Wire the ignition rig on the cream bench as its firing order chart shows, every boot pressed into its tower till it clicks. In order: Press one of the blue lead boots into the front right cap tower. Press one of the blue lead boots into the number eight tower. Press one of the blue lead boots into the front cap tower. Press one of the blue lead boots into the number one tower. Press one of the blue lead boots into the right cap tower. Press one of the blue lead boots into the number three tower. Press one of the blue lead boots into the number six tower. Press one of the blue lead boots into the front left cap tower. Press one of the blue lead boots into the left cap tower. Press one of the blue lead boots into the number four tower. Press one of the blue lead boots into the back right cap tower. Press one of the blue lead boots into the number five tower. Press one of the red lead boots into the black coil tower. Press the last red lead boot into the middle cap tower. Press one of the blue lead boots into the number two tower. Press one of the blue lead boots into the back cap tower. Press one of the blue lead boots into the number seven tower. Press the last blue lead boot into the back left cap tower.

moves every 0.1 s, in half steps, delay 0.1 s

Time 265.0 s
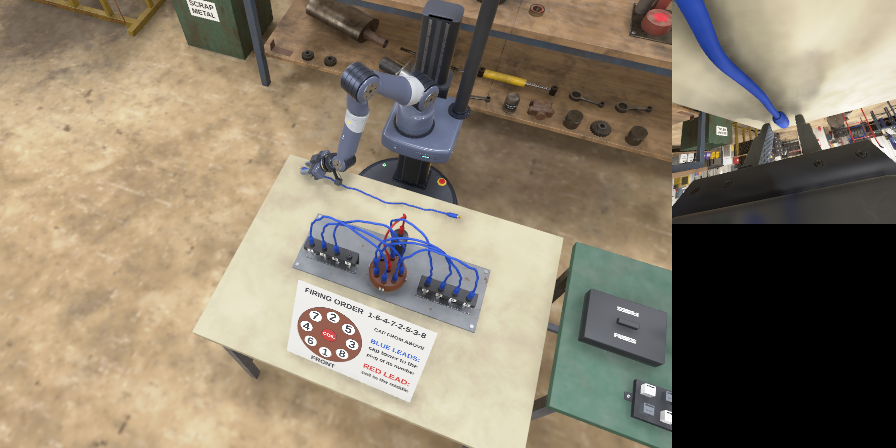C561 R460883525431564532458500409034e514763517

R501502502
hold
hold
R500498500498500501466
hold
R501500502
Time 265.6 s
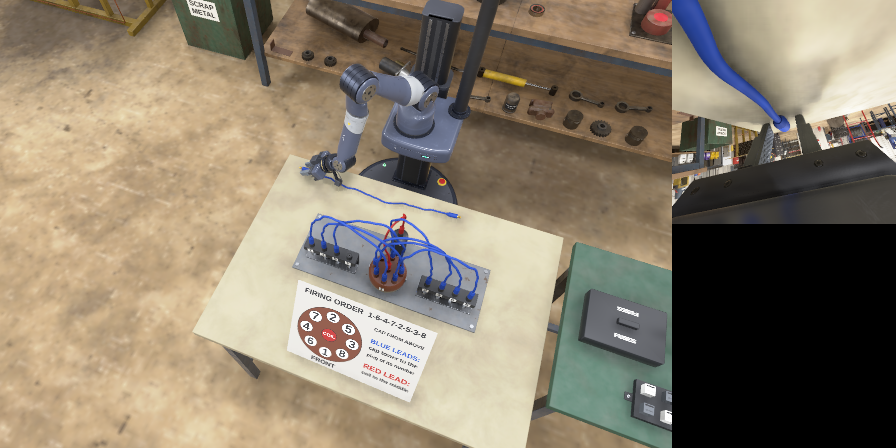C561 R460884525430564532458500409034e514763517

hold
hold
hold
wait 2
R501480497499500498500
R501460493499504494500
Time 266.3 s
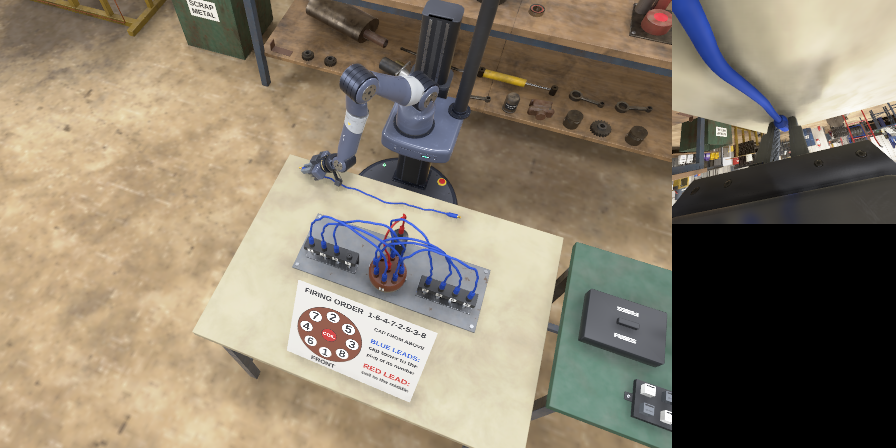C561 R460884525430564532458500409015e514763517

R503452480495512487500
R505456468490520482500
R507466458487524480500
R507478455485524476500
R507484455485524476500
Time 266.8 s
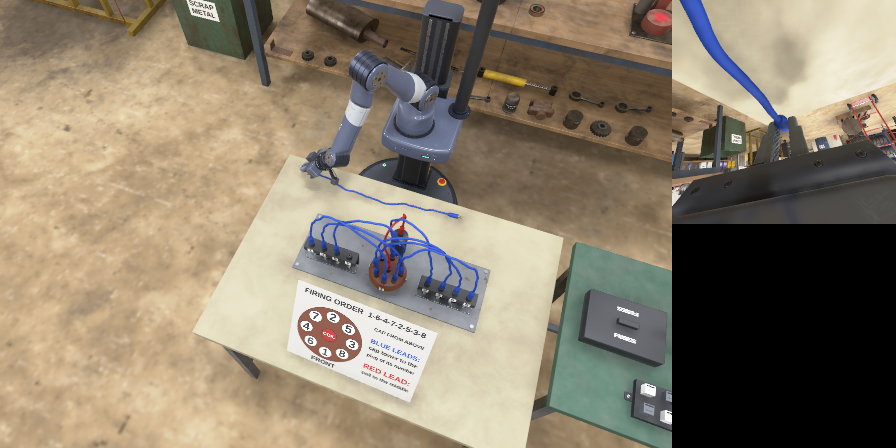C561 R461873518443574536447500415015e522754521

R506482453483524477500
R508480448481524478500
R511478444480524479500
R514476438480524479500
R514472433478522480500
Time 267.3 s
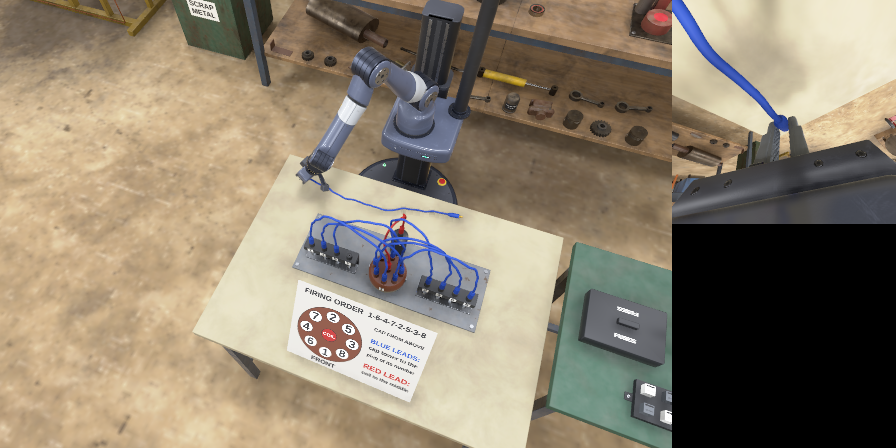C561 R463868504468589532429500429015e523752522

R515468428478522480500
R515466423476522481500
R518464415474522482500
R520462412474522482500
R527462411473520483500
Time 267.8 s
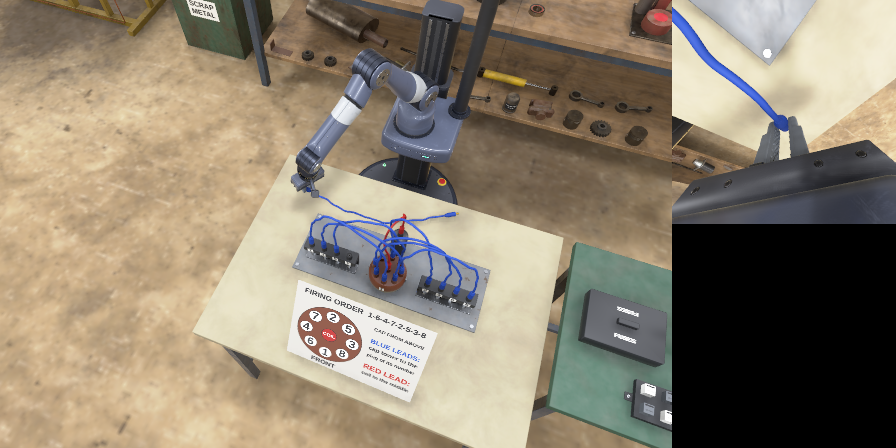C561 R466860484489598516416500445015e524753520

R532464412474520485500
R537466414472522486500
R544472417470522487500
R551478422471520488500
R558482423471520488500
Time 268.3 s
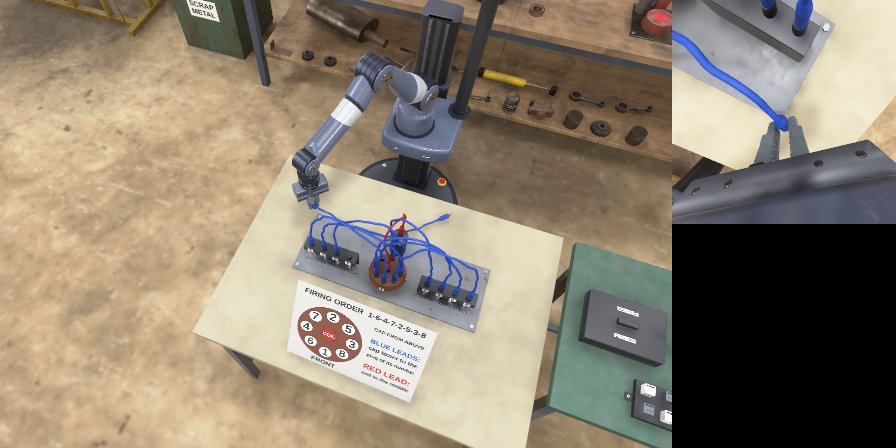C561 R475850459504600491407500462015e526753518

R566486425469522489500
R574490430470520491500
R576492434469520494500
R576492434469522494500
R569492435469520494500
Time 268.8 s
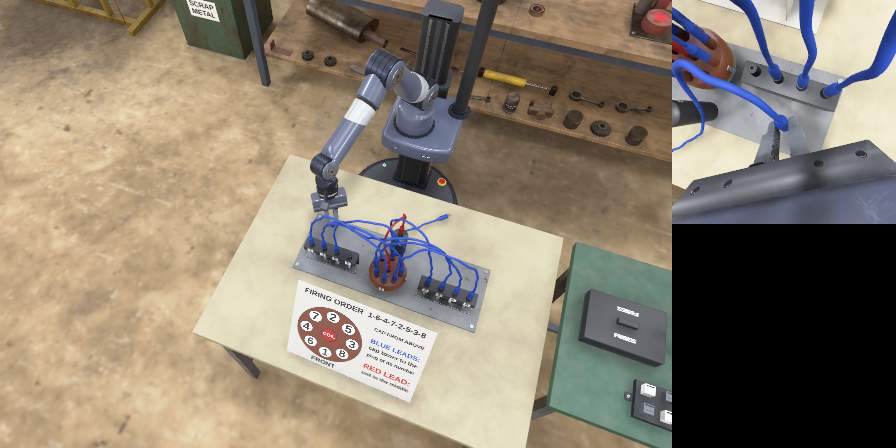C561 R493847439507593463402500480015e534749517

R558490435469518497500
R534492436470518498500
R511496441474516498500
R502510458483510498500
R502518474493504499500
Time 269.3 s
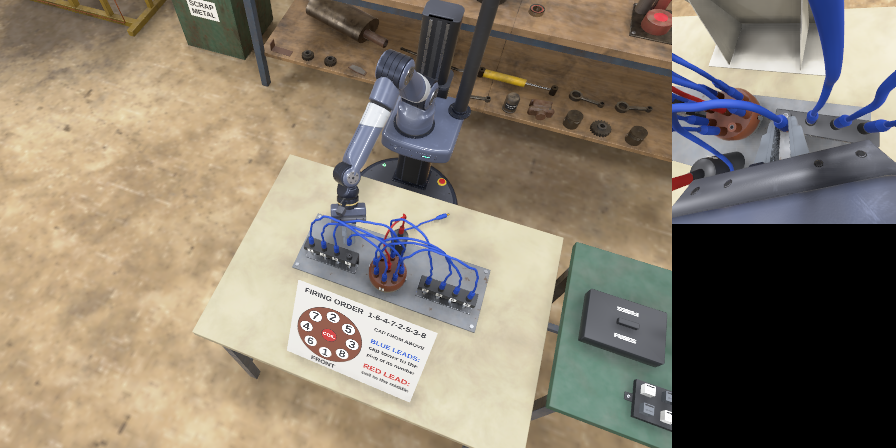C561 R505846419501578438400500498015e539749512

R500512491
hold
hold
hold
R501498502
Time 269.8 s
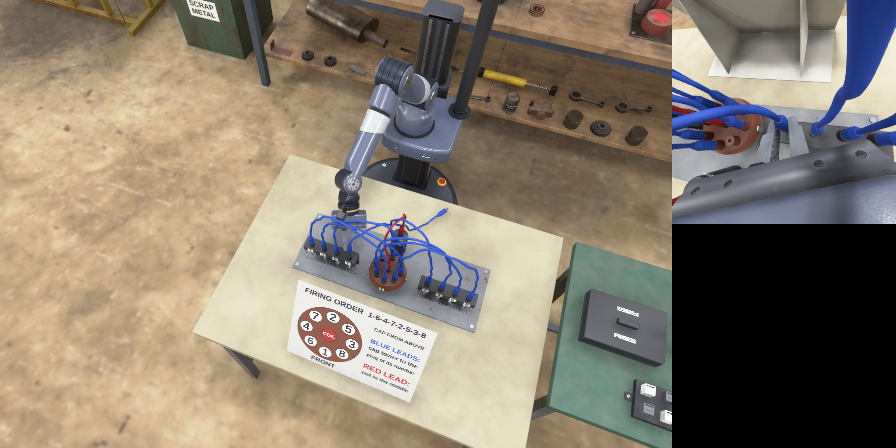C561 R505848417501577437400500499015e539750511

hold
hold
R500506500
R501514497
R501516497
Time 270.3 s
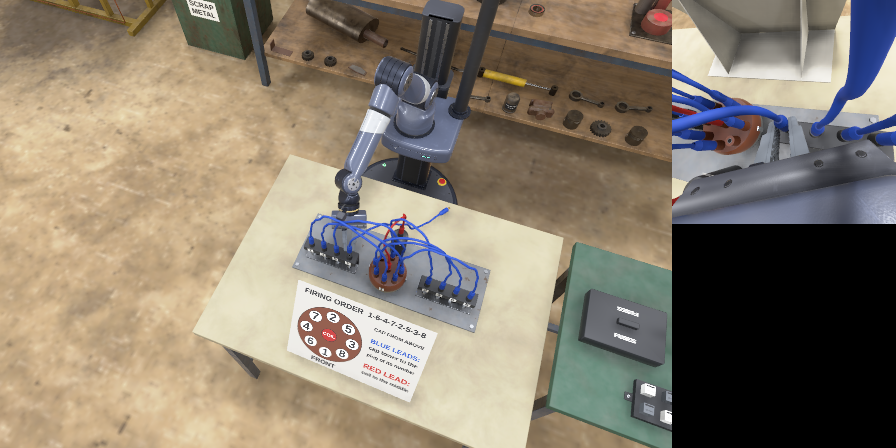C561 R505849417501578437400500499015e539751510

R500514500
R499510503
R499510503
hold
hold
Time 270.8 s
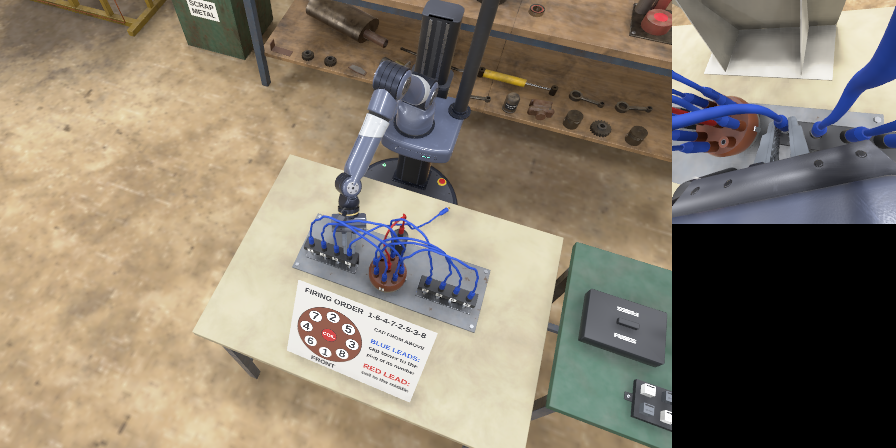C561 R505852416501577437400500499015e538753509

R501502502
hold
R501504502
R501512502
R501522502
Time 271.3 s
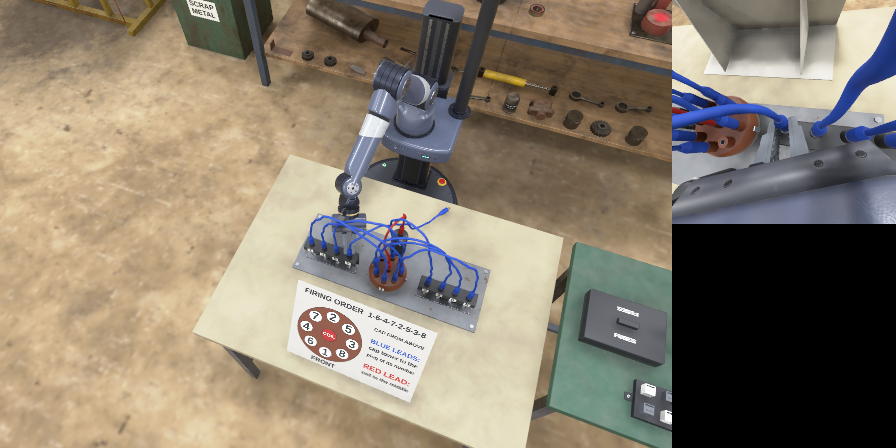C561 R505853416500577437400500499015e538753509

R501526502
R501528502
R501528502
hold
R501512502
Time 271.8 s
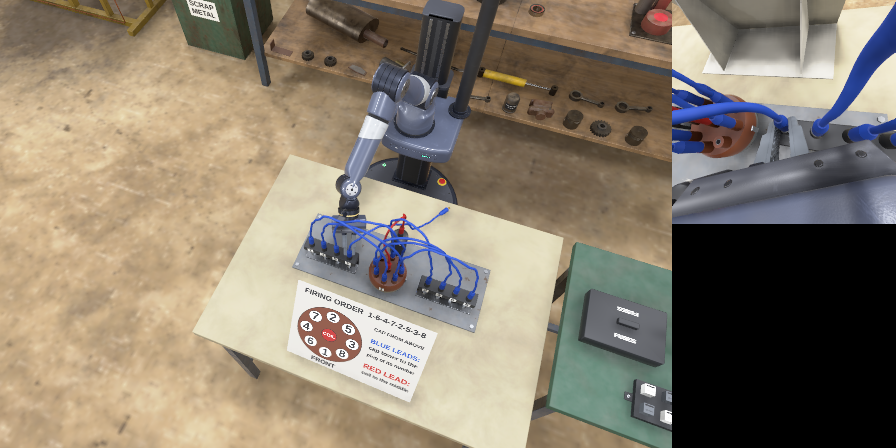C561 R505855416500576435400500499015e537754508

R501504502
R501498502
R501496502
hold
hold
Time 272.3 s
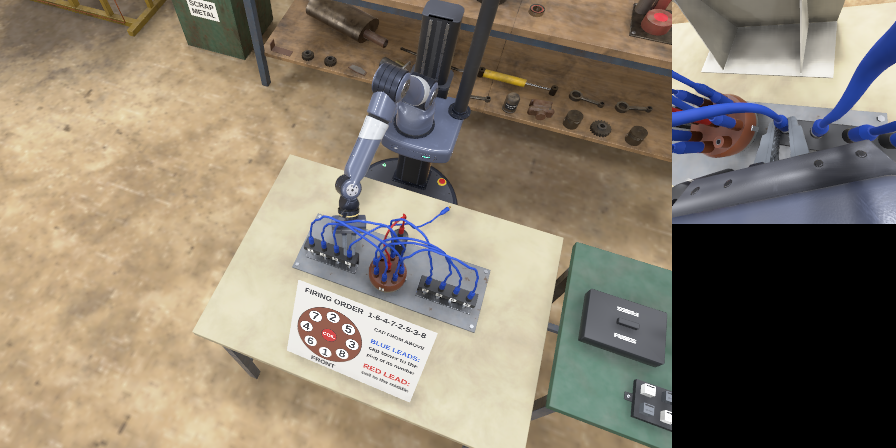C561 R505855416501577437400500499015e537754508

R501496502500500500512
hold
R500488513
R500480525
R499464539
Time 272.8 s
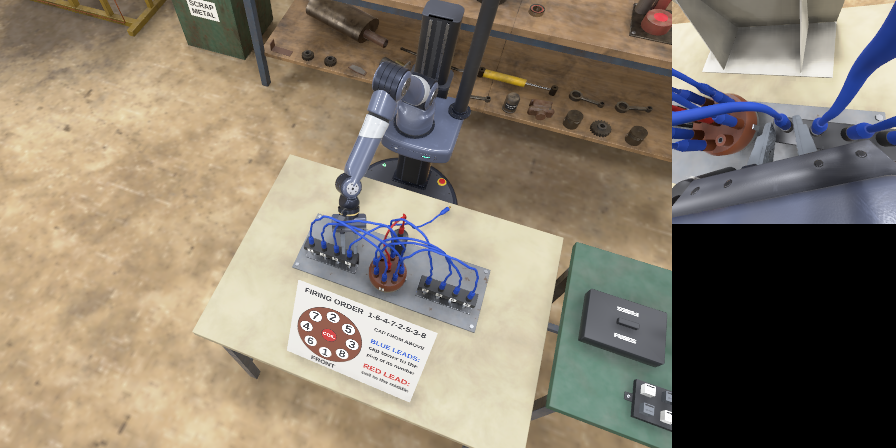C561 R505853418501577437400500499027e538753509

R502454549500502500507
R511452562507504501500
R524458569516504500500
R538486561527508499500
R549516553533512498500
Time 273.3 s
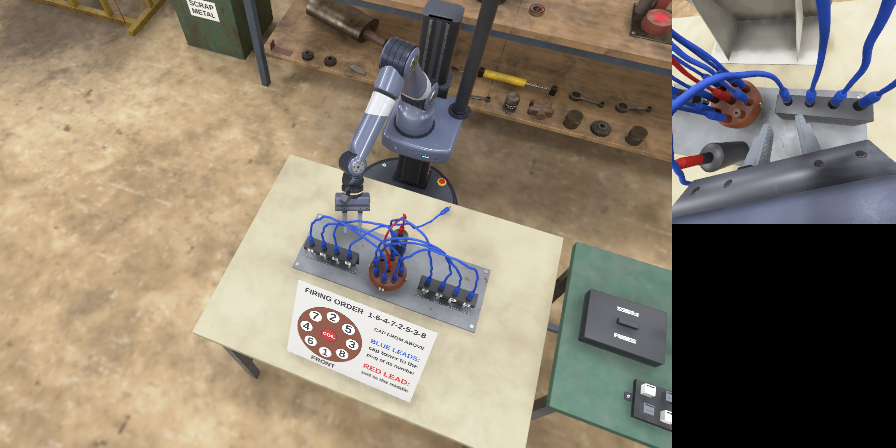C561 R508843433499582443400500502034e543742520

R561528549535514497500
R569528547535516497500
R573524547532520496500
R575522546529522495500
R582518546531522494500
